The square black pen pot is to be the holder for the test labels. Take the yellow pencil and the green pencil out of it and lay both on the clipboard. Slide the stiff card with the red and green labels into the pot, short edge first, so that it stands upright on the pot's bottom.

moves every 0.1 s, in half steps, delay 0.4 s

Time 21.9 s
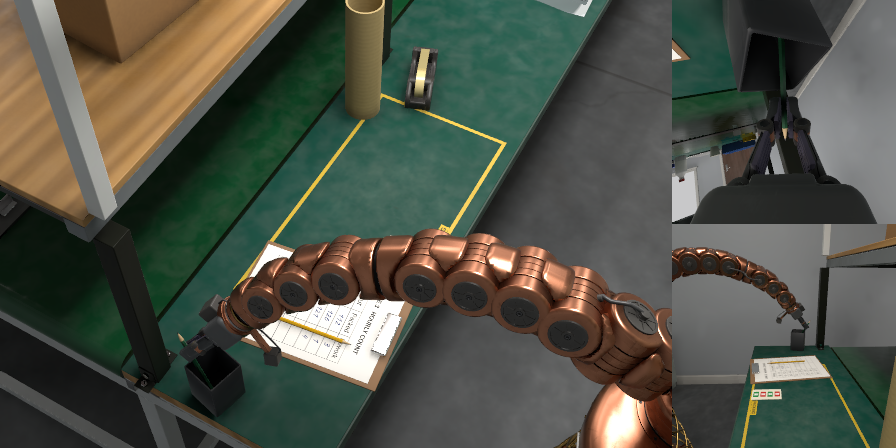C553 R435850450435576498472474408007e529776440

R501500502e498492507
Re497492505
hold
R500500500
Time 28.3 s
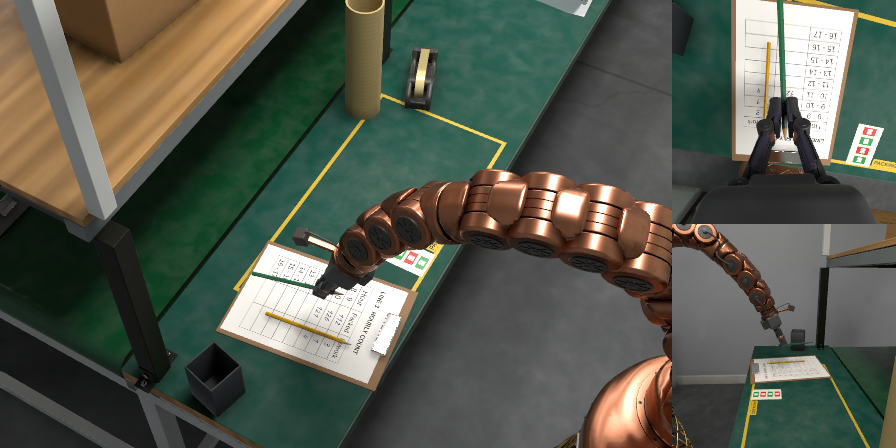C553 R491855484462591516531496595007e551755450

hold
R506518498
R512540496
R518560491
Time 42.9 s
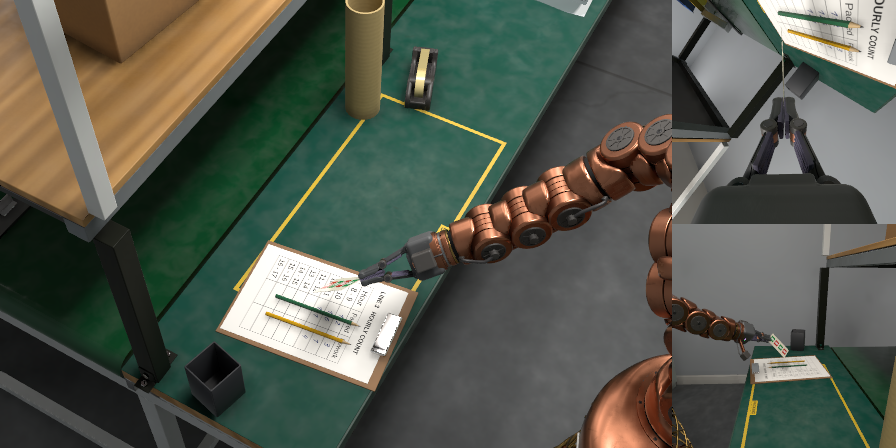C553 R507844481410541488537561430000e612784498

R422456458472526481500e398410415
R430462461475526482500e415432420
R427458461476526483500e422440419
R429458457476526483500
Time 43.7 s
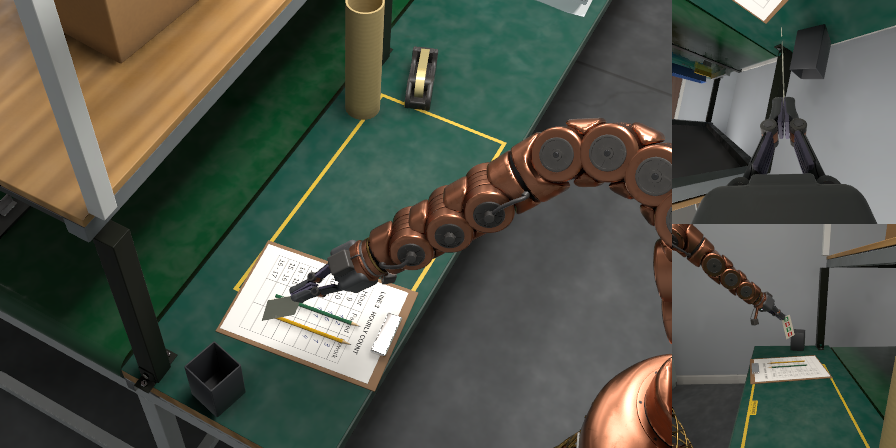C553 R478828464421562495521519404000e575751470

R467482478489514493500e468492464
R484492493495508497500e487500487
hold
R498498501
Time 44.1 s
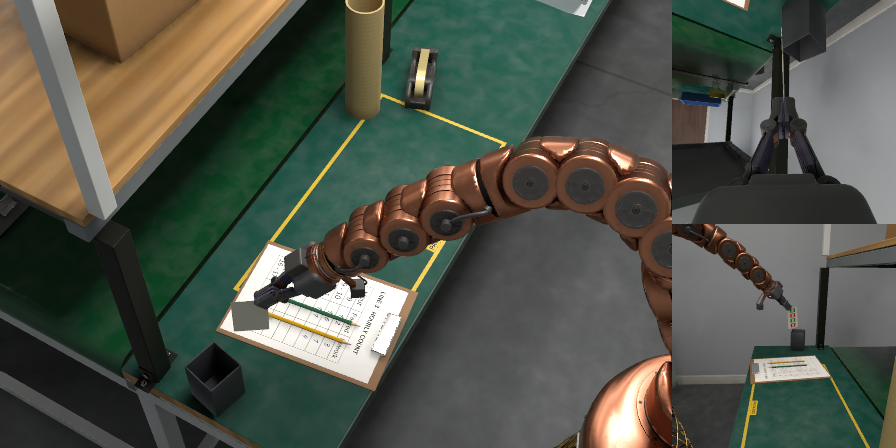C553 R466821456428569498507504400000e564746458

hold
hold
hold
R485504491
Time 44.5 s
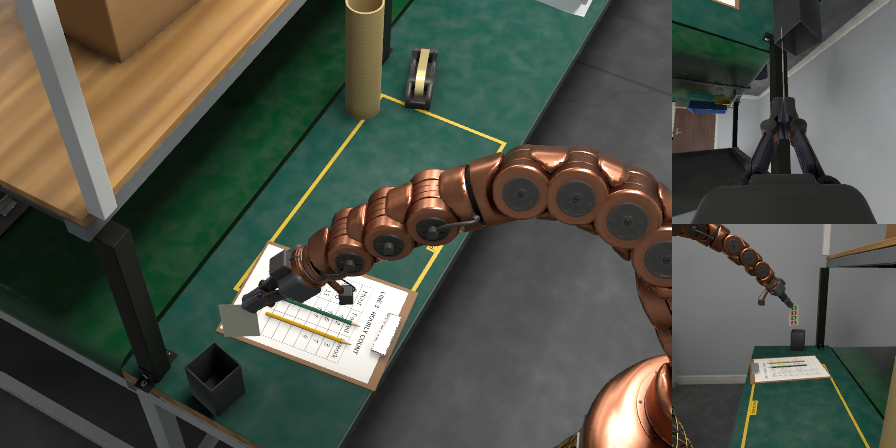C553 R463819455429571499502500400000e560744454

R465510479
R448516467
R443522464
R456538471
R473548483
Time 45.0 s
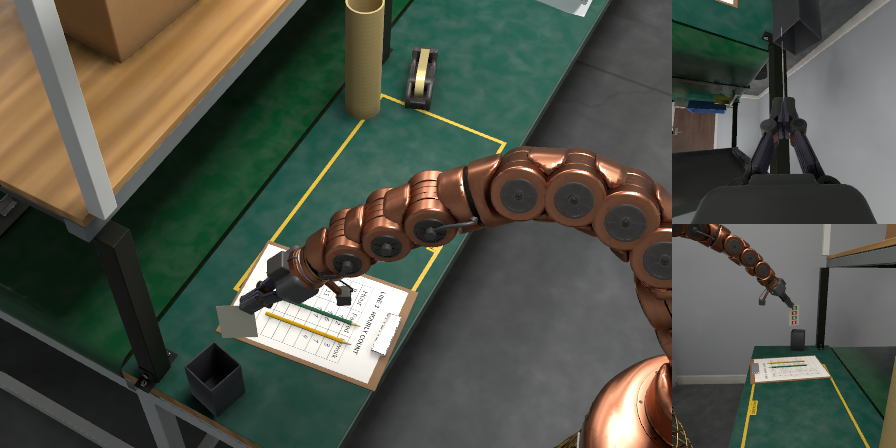C553 R460820453429571498502500400000e557746452

R491556492
R497562497
R497564500
R496566501
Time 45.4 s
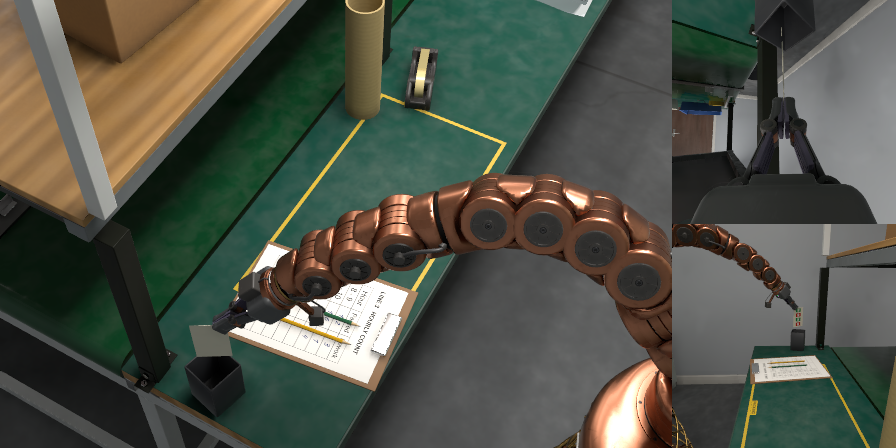C553 R450827447429570499502500400000e548753446

R493568501
R493564501
R496552501e497554497
R500536500e506548495
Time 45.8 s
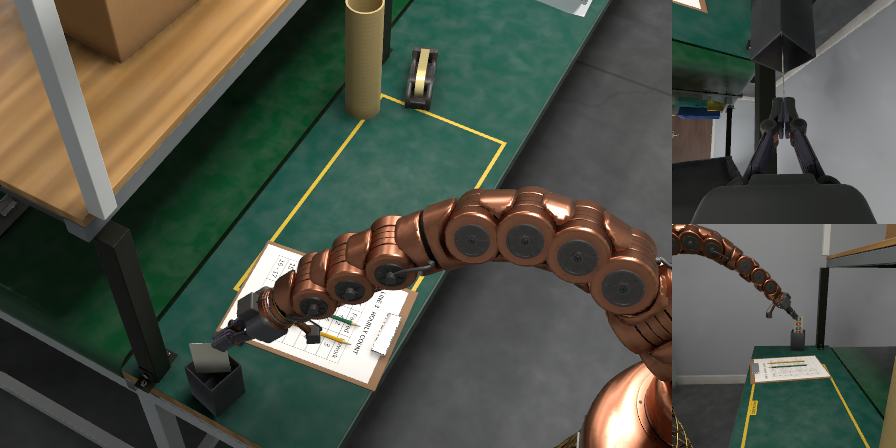C553 R449840447429571499502500400000e544762446

R500526500
R498522504
R498516501
hold
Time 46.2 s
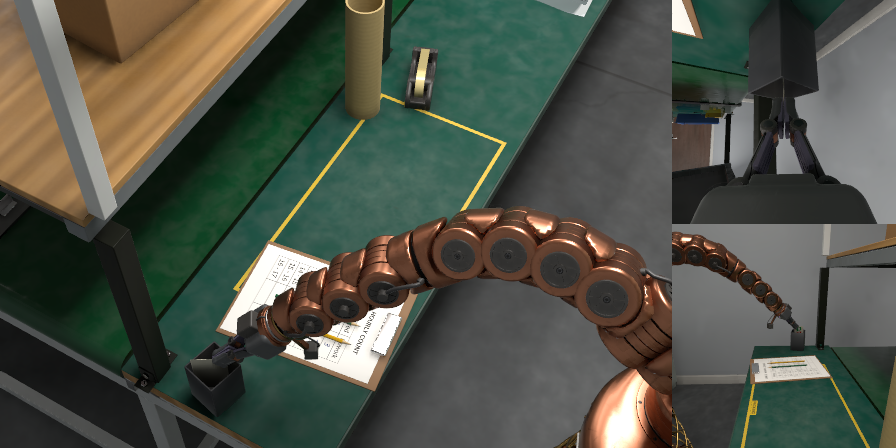C553 R449851446429570498502500400000e543772446

hold
hold
R500500500500500500510
hold
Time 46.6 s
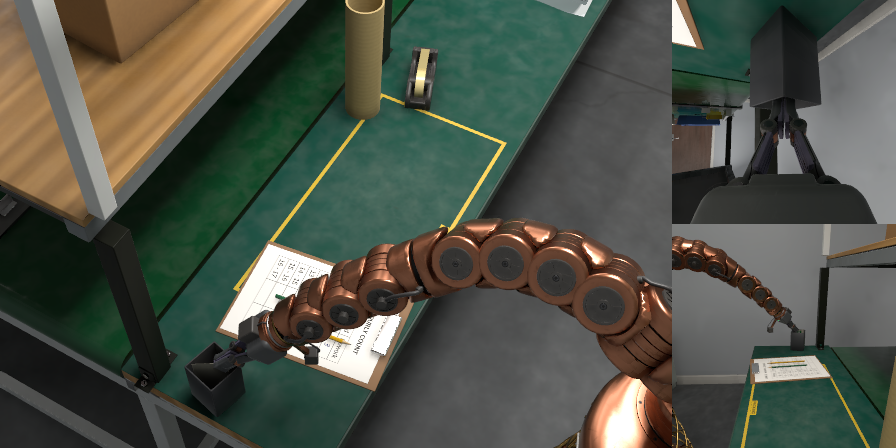C553 R448855447429570499502500400000e542775446

R502496499
R504480499
R507468499500500500492e518482503
R506472501e511484504
Re501486504
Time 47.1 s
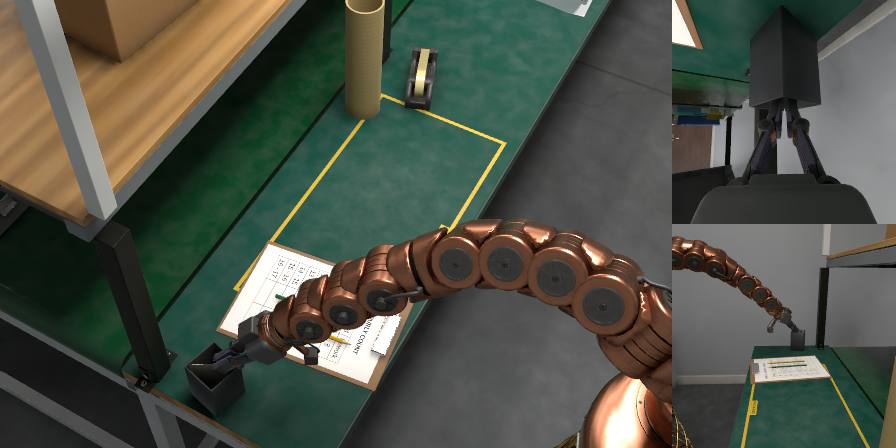C553 R448855447429570499502500400013e542775446

hold
Re490490503
Re490486503
hold
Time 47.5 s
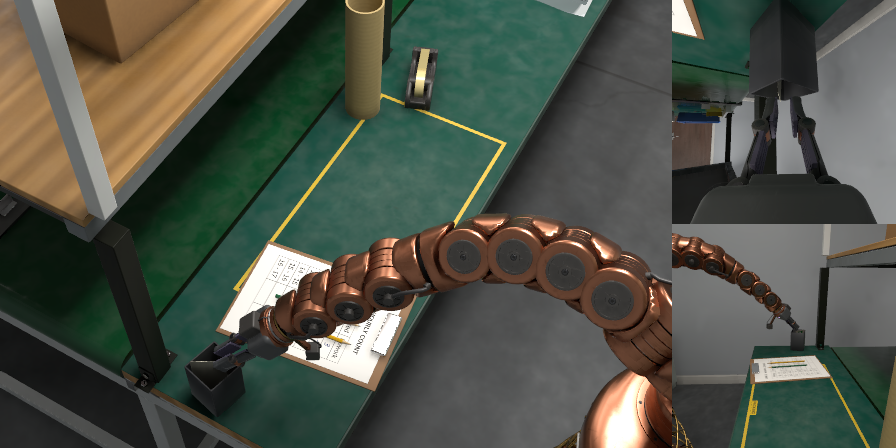C553 R449849447429570499502500400010e544771447

Re494492502
R510488497499500498540
R527466496499498498540
R548446492498498501540
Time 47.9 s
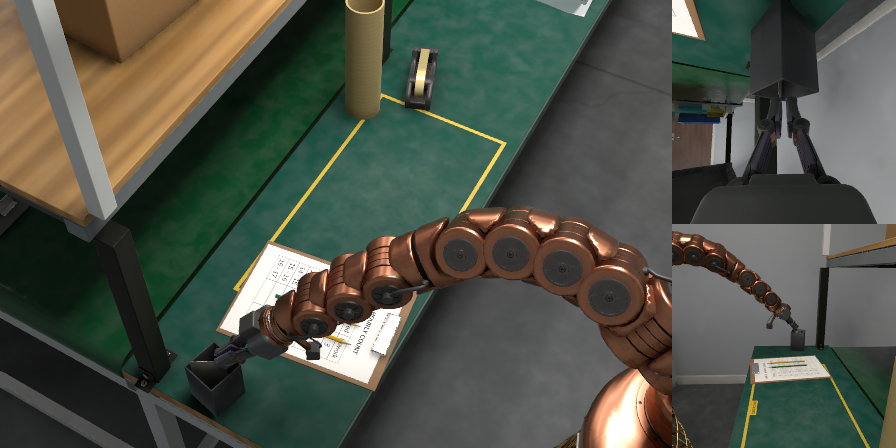C553 R449850447429570499502501400005e543769447

R565444491498500501540
R565450491500500500540
R553464493
R532478495
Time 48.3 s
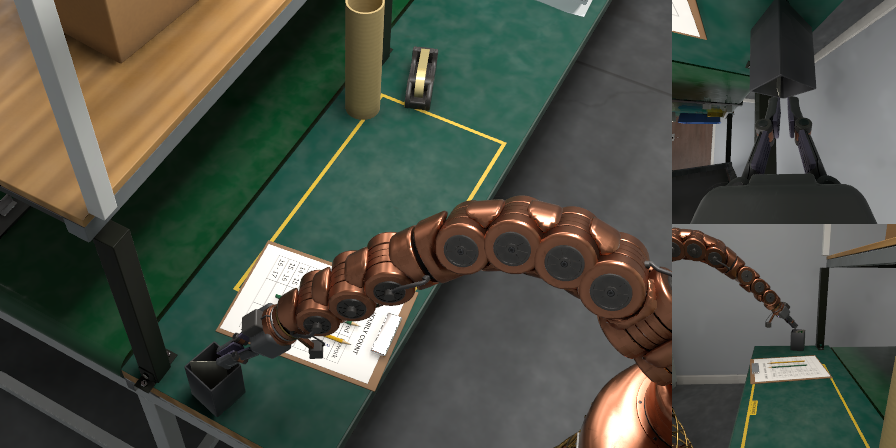C553 R453845446429571499502500400016e546761447

R513488497
hold
hold
hold
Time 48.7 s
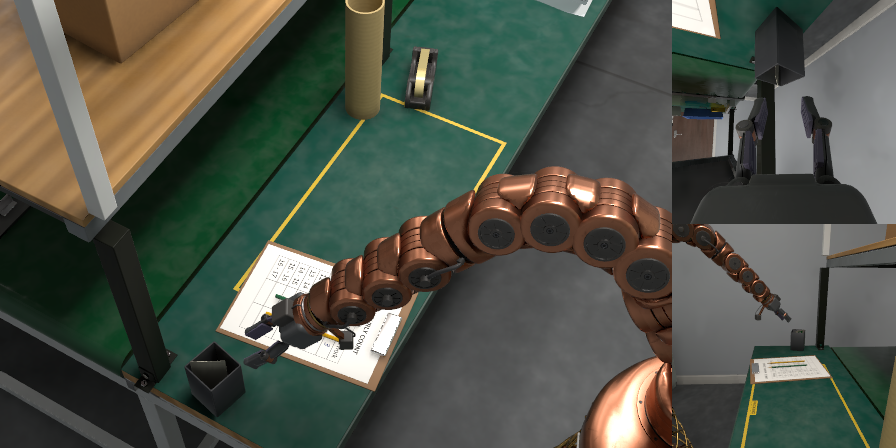C553 R465837445429570499502500400051e554750446

R500498500
hold
R500498500
R499498498
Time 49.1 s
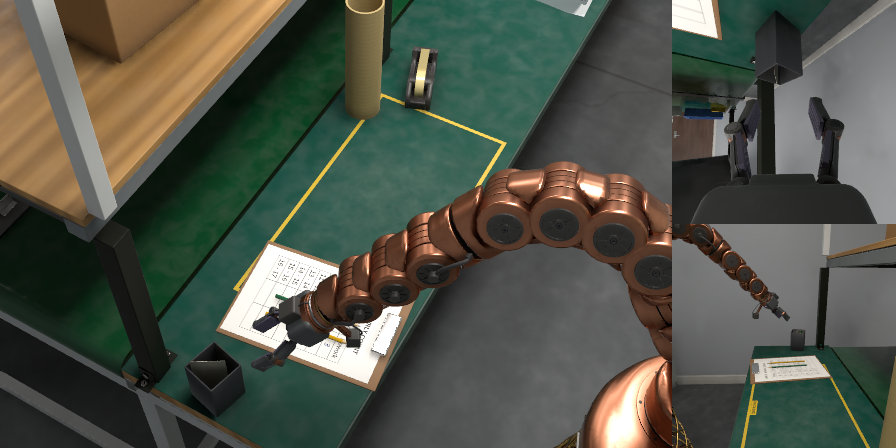C553 R466836444429571499502500400060e554750446

hold
hold
hold
hold
hold
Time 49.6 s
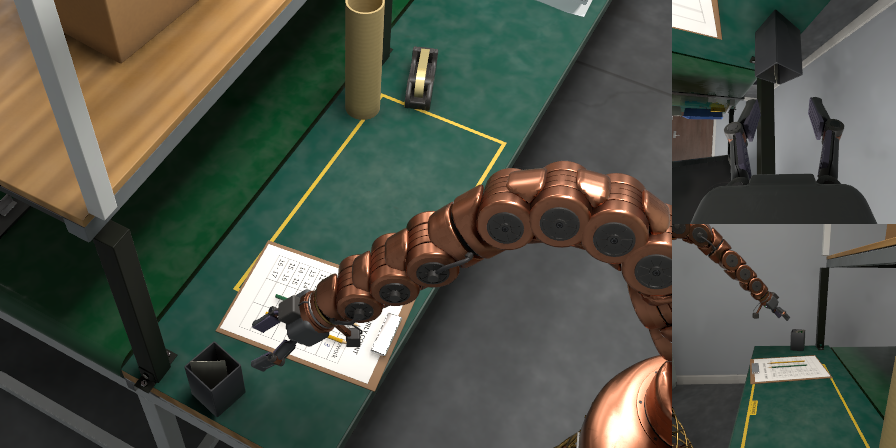C553 R466835444429571498502500400060e554750446

hold
hold
hold
hold
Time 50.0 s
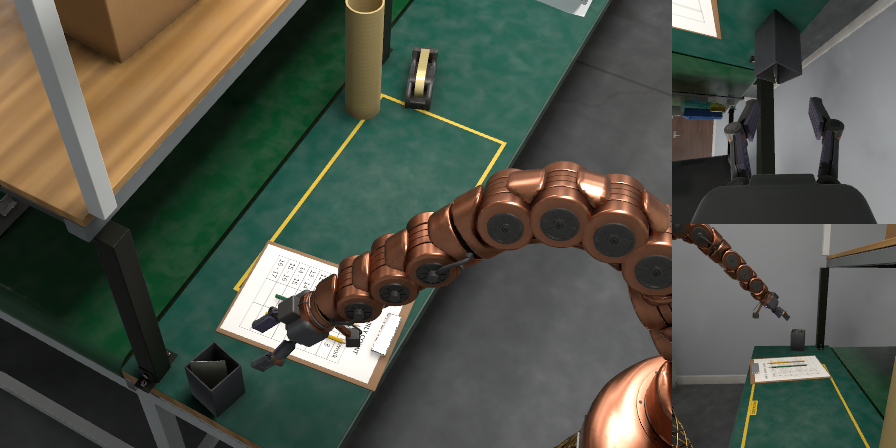C553 R466835444429571498502500400060e554750446

hold
hold
hold
hold
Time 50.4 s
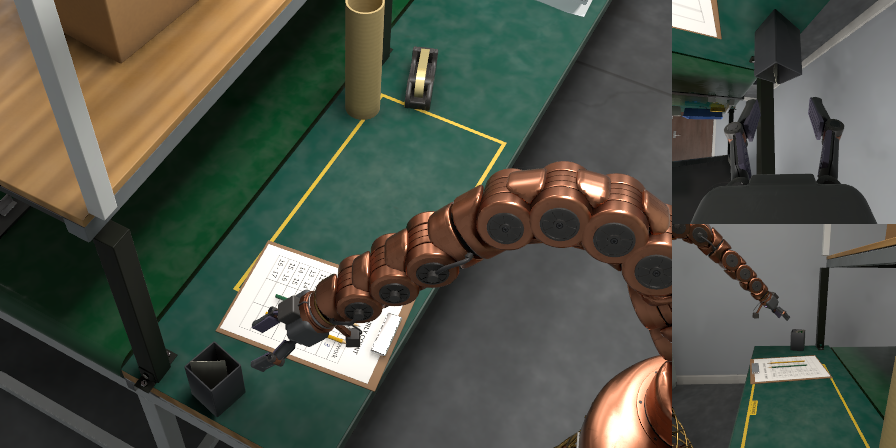C553 R466835444429571498502500400060e554750446

done
